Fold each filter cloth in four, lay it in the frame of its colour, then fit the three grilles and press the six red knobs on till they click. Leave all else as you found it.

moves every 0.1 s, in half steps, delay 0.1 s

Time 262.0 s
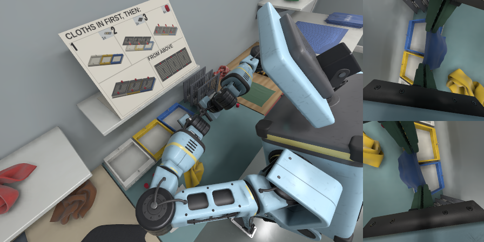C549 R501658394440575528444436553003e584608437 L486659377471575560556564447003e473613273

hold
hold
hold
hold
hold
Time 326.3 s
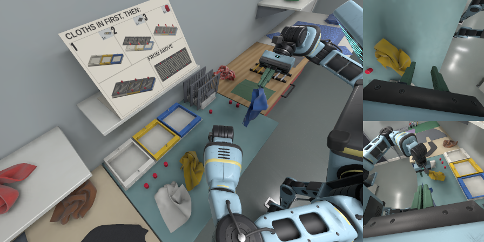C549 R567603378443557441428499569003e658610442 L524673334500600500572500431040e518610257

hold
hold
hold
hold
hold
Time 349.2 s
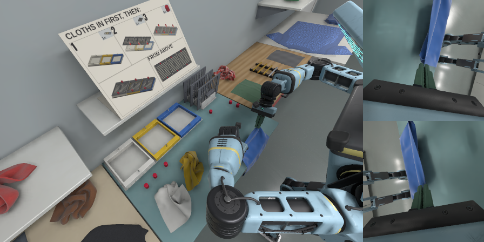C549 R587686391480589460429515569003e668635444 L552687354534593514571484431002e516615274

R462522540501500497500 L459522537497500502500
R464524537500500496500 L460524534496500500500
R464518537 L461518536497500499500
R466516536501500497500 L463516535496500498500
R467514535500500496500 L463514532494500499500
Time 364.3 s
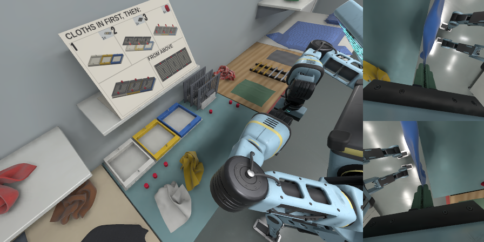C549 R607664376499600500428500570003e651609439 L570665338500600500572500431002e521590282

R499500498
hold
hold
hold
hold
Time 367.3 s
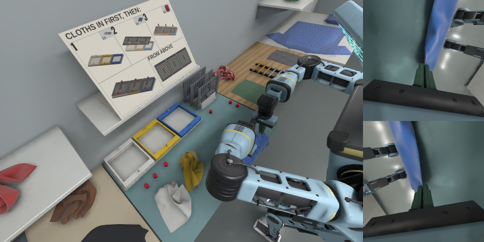C549 R594694388511599489429515569003e650628439 L557695350510599490571485431002e519609293

R467508530491500489500 L470508531488500489500
R469508529488500489500 L470508531490500487500
R471508530488500489500e477506486 L470508531491500489500
R470506528489500490500e473504484 L471506530489500490500
R472504527493500493500 L474506526490500492500
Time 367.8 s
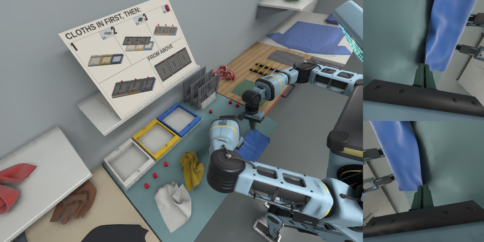C549 R586697396522595479432530566003e645630435 L549697359521596480569471433002e520615300

R477506524493500493500 L476504522493500493500
R478506521494500494500 L478504521493500493500
R479504520494500494500 L479504520494500494500e512512530
R479504520494500494500 L479504520494500494500e514508529
R479504520496500493500 L479504520494500494500
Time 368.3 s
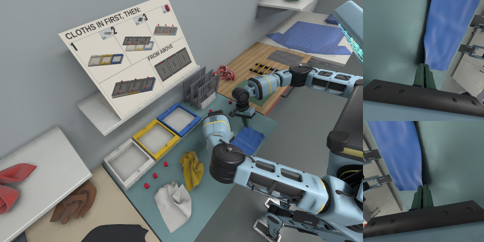C549 R579698403528592472434540564003e638633431 L542699365528592473566461436002e523619308

R478504518496500493500 L479504520494500494500
R482502516495500496500 L481502519497500495500
R487502513496500498500 L488502515498500497500
R490502511498500497500 L492502510496500498500
L494500506
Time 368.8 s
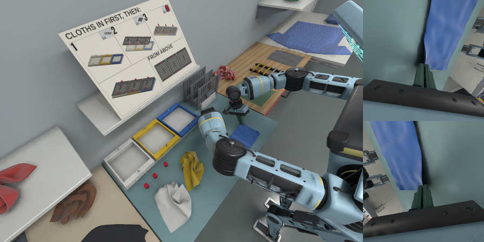C549 R574699408533589467436546561003e631634424 L537700370533589468564454438002e527623316

R498500501
R498500501
hold
hold
hold
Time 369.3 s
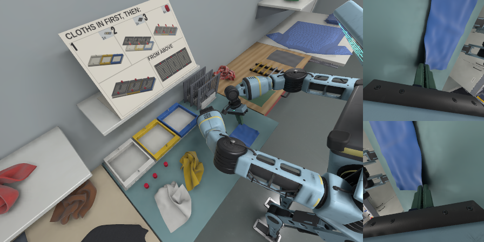C549 R573699408534588468436547561003e630634423 L537700370533589467564454438002e528623316

R500500500500500500514 L500500500500500500514
hold
hold
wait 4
R500498500 L498500501
R498494504501500502500 L496496505
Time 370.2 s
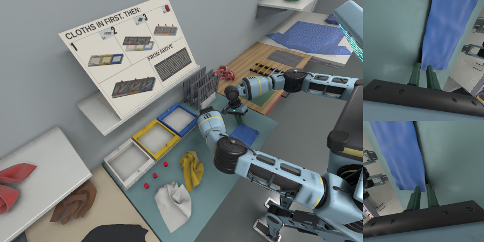C549 R573699408534588468436547561017e630634423 L537700370533589467564454438016e528623316

R494490506 L494492506503500501500
R491486508502500503500 L492486510505500504500
R489482509506502506503 L487482510506502506503
R493478507507504507500 L489478512508504505500
R496478500508508509505 L490478511509506504508
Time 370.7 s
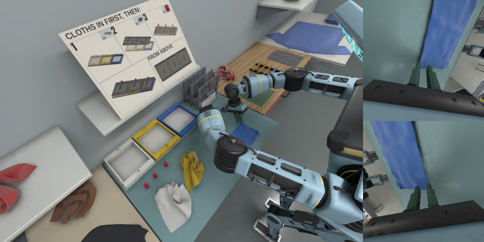C549 R571695410530590470436543564020e631631425 L534696373530591470564458436019e527621316

R503476489509514511500 L492478510513510506500
R509476480508520514506e543474539 L495476508516516507506e490472485
R517478475510522515500 L498476508518520506500e491470482
R520476471512524516506 L501478509519522504505
R520478468512526516500 L500478507519522504500
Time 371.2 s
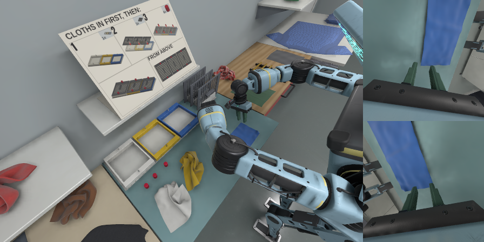C549 R573689407516595474441530575031e639626432 L533690375523595479558469424031e526615313

R519476469511528517504 L503476508519522504505
R518480468510528515500 L505482508518524503500
R514484465507528512500 L509486511515526502500
R508490464508530509500 L514490510513528499500
R506494464507532507503 L519494512511530498503
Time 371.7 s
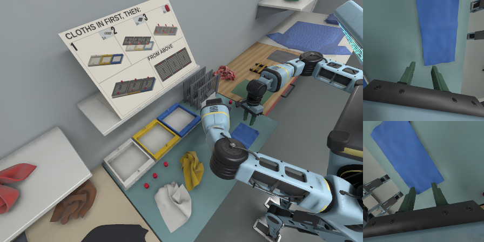C549 R578684398496599483460514590041e649622439 L534685378516598491540485409041e523612307

R504498462506532506500 L521498511510530496500e503498508
R503498463506532506500 L522498512508530495500
R503496463508532505500 L522496512507532496500
R503498463508532505504e479486489 L522498512508532497503
R504498465506532506500 L522498512510530496500
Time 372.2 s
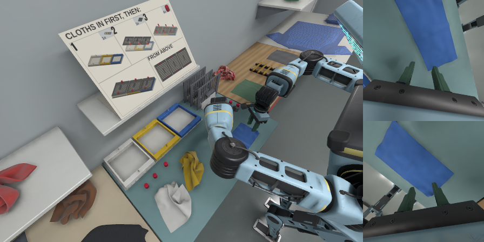C549 R579683388486599493488506599044e647620438 L540684381517598495511493401044e524612309

R504500465506532506500 L524500511507532496500
R500502469505534504500 L524502511505532497500
R496504474504534502500 L521506511505532497500
R492508479504532502500 L520510509502532496500e509504518
R487512482504532502500 L518512510501532497500
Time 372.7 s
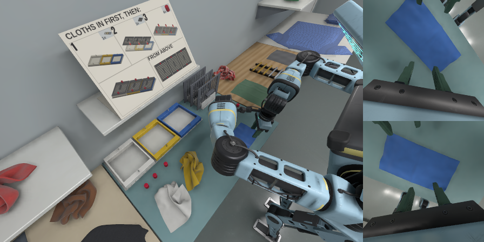C549 R579683378481598504522501597048e639619433 L546684384519598495478500403047e525614313

R484514489501534502500 L518512510501534497500
R485516491501534502500 L519514507499534498500
R484516489501532502500e475506478 L519516507499532498500
R485516488501532502500 L518516510499532498500
R485514491501532502500 L517514508501532497500
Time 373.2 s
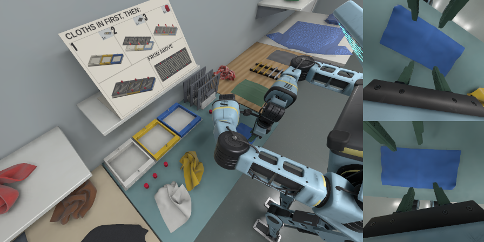C549 R575687375482598510549500587048e633621428 L551688386518598489451500413047e528617318

R486514490501530502500 L516514507499528498500
R488510491501522502500 L513510506499522498500
R492506495501516502500 L510506505500516500500
R496504498 L504504502500510500500
R499502498500504500500
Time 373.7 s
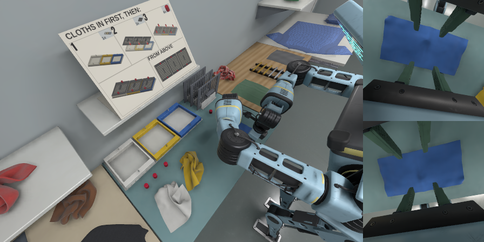C549 R572690373484598515569500573048e629624424 L555691388517597485432500427047e532620323

hold
hold
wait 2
R500502500 L501504502
R501508497 L501510502e502498503
R501516494 L504516502
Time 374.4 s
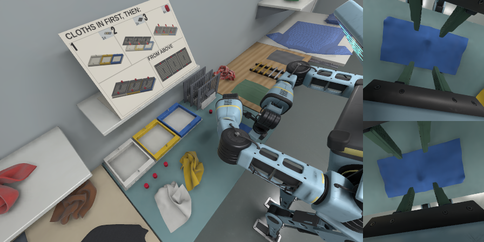C549 R571690373484598515570500572048e628624423 L555691388516597484430500428047e532620323

R503524493 L505522504
R503530493500498500500 L505528504
R503528493 L501528502
R501524494e497506495 L501524502
R501518497 L501518502
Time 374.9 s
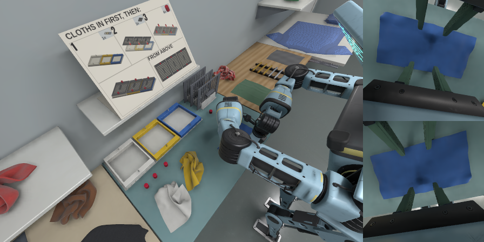C549 R572697371484598515569500572048e627628422 L556698389516597484430500428047e533624325

R500512500 L500512500
L500506500
L500502500
R500500500
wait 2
L500502500
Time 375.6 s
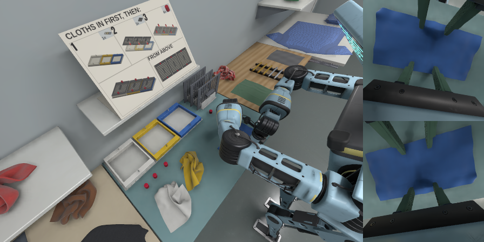C549 R572700371484598515569500572048e627629422 L556701389516597484430500428047e534625325

R499502503 L500504500
R499504503 L500506500
R498506501 L502506499
L502506499
R500504500 L501506497
